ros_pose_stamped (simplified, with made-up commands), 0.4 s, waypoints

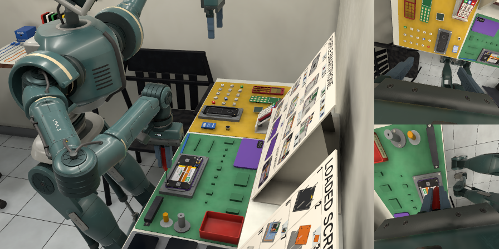R 331 -152 98, 0 1 -100, -100 -6 0, 14. L 365 337 321, 0 0 -100, 0 -100 0, 110. Base. Camera 698 -992 759, -28 81 -51, 95 29 -7
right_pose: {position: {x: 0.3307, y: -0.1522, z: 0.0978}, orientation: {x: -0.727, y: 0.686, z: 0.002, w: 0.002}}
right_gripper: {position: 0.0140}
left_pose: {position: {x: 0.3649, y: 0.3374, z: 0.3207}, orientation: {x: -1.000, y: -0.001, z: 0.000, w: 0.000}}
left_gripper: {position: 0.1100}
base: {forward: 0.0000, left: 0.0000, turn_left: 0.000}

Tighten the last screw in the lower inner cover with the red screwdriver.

right_pose: {position: {x: 0.3308, y: -0.1522, z: 0.0982}, orientation: {x: -0.955, y: 0.298, z: 0.002, w: 0.002}}
right_gripper: {position: 0.0000}
left_pose: {position: {x: 0.3649, y: 0.3375, z: 0.3203}, orientation: {x: -1.000, y: -0.001, z: 0.000, w: 0.000}}
base: {forward: -0.0001, left: 0.0000, turn_left: 0.000}
